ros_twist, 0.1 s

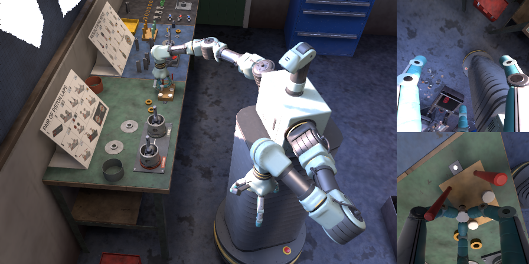R 445 -660 46, 0 0 -100, -20 98 0, 20, tips 0 -18 133, 16 9 132, -15 9 132. L 305 366 385, 0 0 -100, 72 -70 0, 142, tips 0 82 147, 71 -41 147, -71 -41 147. Base. Camera 660 926 1390, -18 -65 -73, -97 25 2

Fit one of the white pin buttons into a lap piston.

right_twist: {linear: {x: 0.027, y: 0.179, z: 0.143}, angular: {x: -0.04, y: 0.00, z: 0.26}}
right_gripper: {position: 0.005}
right_thumb: {thumb_x: 0.000, thumb_y: 0.000, thumb_z: 0.000}
right_index: {index_x: 0.000, index_y: 0.000, index_z: 0.000}
right_middle: {middle_x: 0.000, middle_y: 0.000, middle_z: 0.000}
left_twist: {linear: {x: 0.000, y: 0.000, z: 0.000}, angular: {x: 0.00, y: 0.00, z: 0.00}}
left_gripper: {position: 0.142}
left_thumb: {thumb_x: 0.000, thumb_y: 0.000, thumb_z: 0.000}
left_index: {index_x: 0.000, index_y: 0.000, index_z: 0.000}
left_middle: {middle_x: 0.000, middle_y: 0.000, middle_z: 0.000}
cmd_vel: {linear: {x: 0.000, y: 0.000}, angular: {z: 0.00}}
